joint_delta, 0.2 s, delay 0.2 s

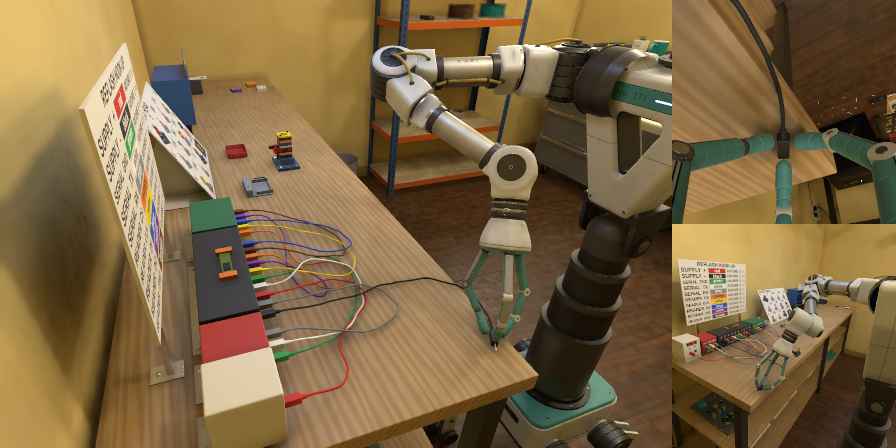R joints 95 28 -122 141 36 -57 11, 390 109 19, 25 43 -87, -52 81 25, 20, tips 0 -17 200, 14 8 200, -14 8 200. Torso joints 316. Base. Camera 836 505 567, -28 -80 -53, -94 33 0

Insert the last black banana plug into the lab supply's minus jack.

R493500497496492500500496t500503500i498498500m503499500 B500500500
